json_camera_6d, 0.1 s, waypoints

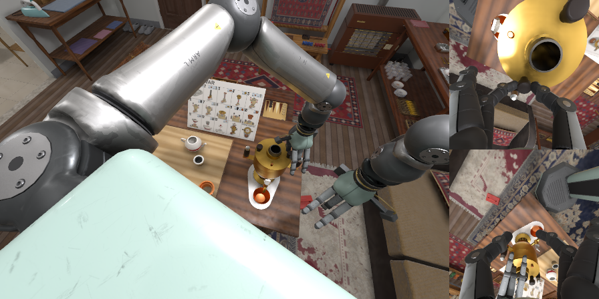R 325 148 534, 0 53 85, -82 48 -30, 40, tips 0 -30 145, 23 103 129, 0 28 147, -23 102 129. L 262 13 709, 0 53 85, -16 -84 52, 18, tips 0 19 145, 23 -83 143, 0 -17 146, -23 -81 144. Base. Head 35 58. Camera 874, 0 -53 -85
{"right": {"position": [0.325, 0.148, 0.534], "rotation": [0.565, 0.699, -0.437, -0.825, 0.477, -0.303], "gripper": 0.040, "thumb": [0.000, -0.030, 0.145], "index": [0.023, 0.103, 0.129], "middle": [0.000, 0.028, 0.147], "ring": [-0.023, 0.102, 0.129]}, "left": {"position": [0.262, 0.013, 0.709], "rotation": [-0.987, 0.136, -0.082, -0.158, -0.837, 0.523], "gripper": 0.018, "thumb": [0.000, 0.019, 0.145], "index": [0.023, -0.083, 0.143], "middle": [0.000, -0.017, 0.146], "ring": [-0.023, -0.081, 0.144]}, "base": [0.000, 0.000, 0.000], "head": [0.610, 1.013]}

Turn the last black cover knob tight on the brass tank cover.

{"right": {"position": [0.325, 0.148, 0.534], "rotation": [0.566, 0.699, -0.437, -0.825, 0.478, -0.303], "gripper": 0.041, "thumb": [0.000, -0.029, 0.145], "index": [0.023, 0.102, 0.129], "middle": [0.000, 0.027, 0.147], "ring": [-0.023, 0.102, 0.129]}, "left": {"position": [0.261, 0.012, 0.710], "rotation": [-0.898, -0.373, 0.234, 0.440, -0.761, 0.476], "gripper": 0.004, "thumb": [0.000, 0.007, 0.140], "index": [0.023, -0.083, 0.144], "middle": [0.000, 0.002, 0.138], "ring": [-0.023, -0.079, 0.145]}, "base": [0.000, 0.000, -0.001], "head": [0.607, 1.013]}
